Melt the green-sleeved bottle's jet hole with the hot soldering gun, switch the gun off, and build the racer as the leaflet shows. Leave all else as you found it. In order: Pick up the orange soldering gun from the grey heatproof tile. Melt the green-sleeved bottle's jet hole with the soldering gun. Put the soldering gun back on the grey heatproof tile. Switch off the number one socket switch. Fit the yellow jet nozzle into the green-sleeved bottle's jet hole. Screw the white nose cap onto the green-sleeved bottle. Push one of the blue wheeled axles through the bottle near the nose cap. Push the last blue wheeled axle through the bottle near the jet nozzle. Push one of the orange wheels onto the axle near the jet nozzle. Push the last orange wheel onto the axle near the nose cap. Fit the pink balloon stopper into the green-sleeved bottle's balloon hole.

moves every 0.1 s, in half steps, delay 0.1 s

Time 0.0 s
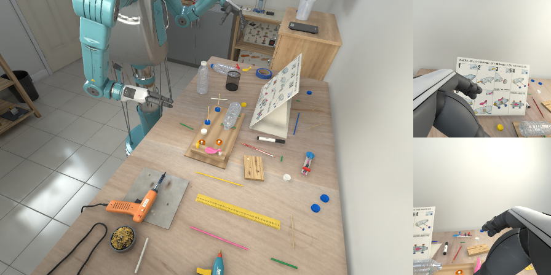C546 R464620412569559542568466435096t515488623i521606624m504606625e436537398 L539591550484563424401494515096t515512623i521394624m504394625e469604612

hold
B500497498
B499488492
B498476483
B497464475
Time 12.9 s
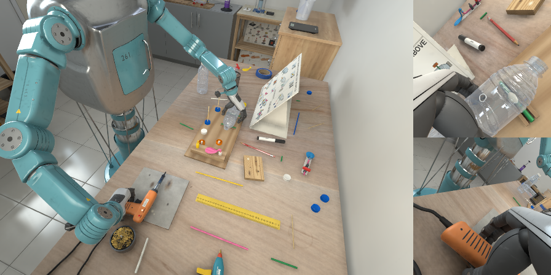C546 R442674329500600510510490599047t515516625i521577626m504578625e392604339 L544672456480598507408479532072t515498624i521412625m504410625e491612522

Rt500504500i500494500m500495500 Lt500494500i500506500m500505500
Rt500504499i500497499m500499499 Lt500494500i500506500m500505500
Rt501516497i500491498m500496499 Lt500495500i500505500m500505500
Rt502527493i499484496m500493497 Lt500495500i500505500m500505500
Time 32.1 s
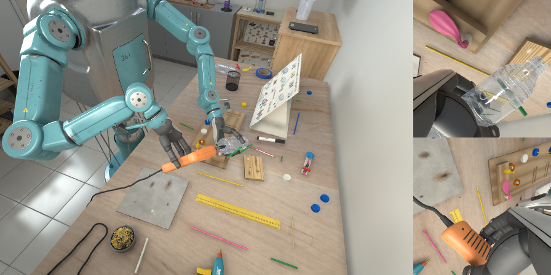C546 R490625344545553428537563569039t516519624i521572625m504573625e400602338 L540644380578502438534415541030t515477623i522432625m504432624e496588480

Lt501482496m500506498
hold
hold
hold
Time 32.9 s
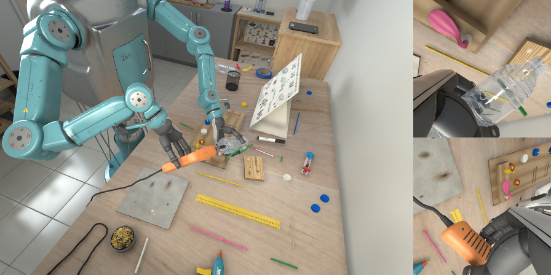C546 R490625344545553428537563569039t516519624i521572625m504573625e400602338 L540644380578502438534415541030t515477623i522432625m504432624e496588480

hold
hold
hold
hold
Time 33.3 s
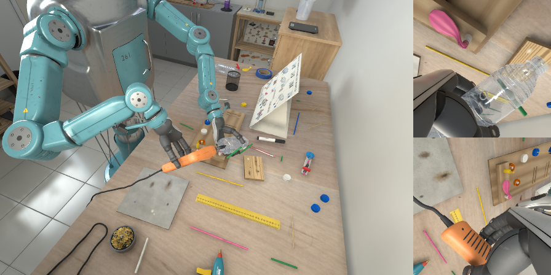C546 R490625344545553428537563569039t516519624i521572625m504573625e400602338 L540644380578502438534415541030t515477623i522432625m504432624e496588480

hold
hold
hold
hold
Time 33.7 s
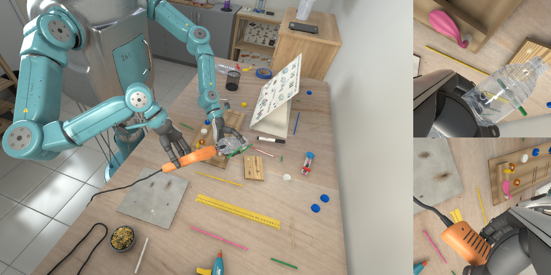C546 R490625344545553428537563569039t516519624i521572625m504573625e400602338 L540644380578502438534415541030t515477623i522432625m504432624e496588480

hold
hold
Lt502482496i498513496
hold
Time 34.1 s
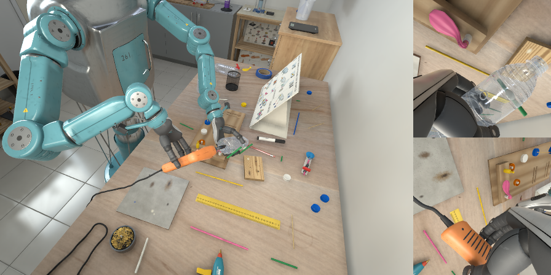C546 R490625344545553428537563569039t516519624i521572625m504573625e400602338 L540644380578502438534415541030t515477623i522432625m504432624e496588480

hold
hold
hold
R499498499
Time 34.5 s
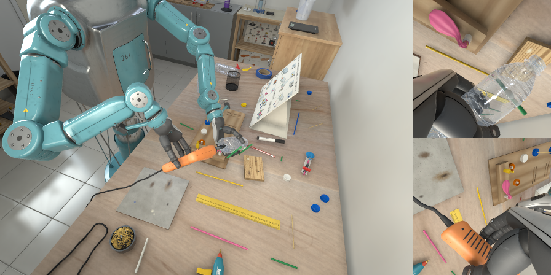C546 R490625344545553428537563569039t516519624i521573625m504573625e400602338 L540644380578502438534415541030t516477623i521432625m504432624e496588480

R496496496
R493492490 L499498504500502500500
R489488485 L499496510497504500500
R487486482 L498492523493508502500e515518546
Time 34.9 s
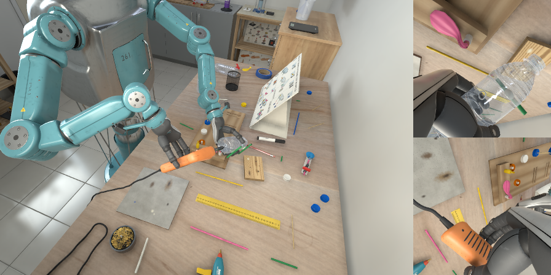C546 R489624343545553428536563569039t514519624i522573625m505574625e399601337 L540644380577502437535415540029t516477623i521432625m504432624e496588480

R485484481 L494486536486514503500e521522568
R485484481 L496480545483518504500e525516582
R484484479 L494478548483520504500
R485488484 L495482538485518502500
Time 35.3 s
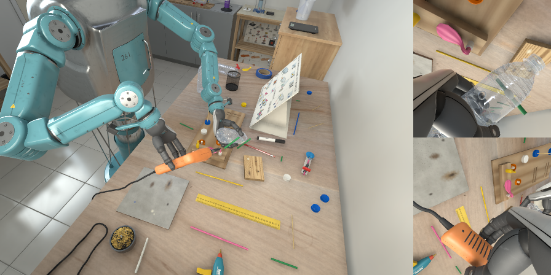C546 R486621339545553428536563569039t513520624i522572625m505575625e395597335 L539640388571497429541420544029t516477623i521432625m504432624e501591493

R491490489500502500500t503521495 L498486526489512500500
L499494513494506500500
hold
hold
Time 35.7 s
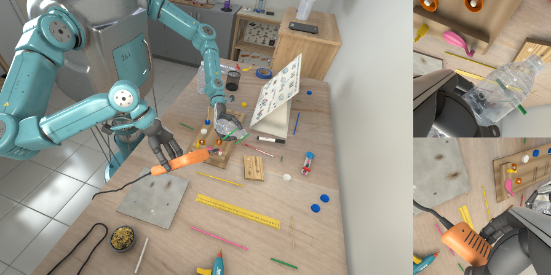C546 R484619337544553428537563569039t514520624i522573625m505574625e392595334 L538638392565493424545424546029t516477623i521432625m504432624e502593503

hold
R505502507 L504502498503500497500t500483496m500505499
R509504517501500501500 L511506497504498496500
R517508529504502504500t503521495i499487497 L520512496508496491500
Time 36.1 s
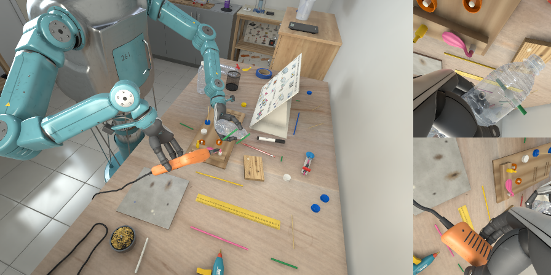C546 R485619337544553428537563569039t514519624i522573625m505574625e393595334 L538638392565493424545423546029t516477623i521432625m504432624e502593503

R524512541507504504500 L528516496509494487500
R529514548507506504500 L532516494511494485500
R529516551507506504500 L532520494512494487500
R528514550507504504500 L531518493512494487500
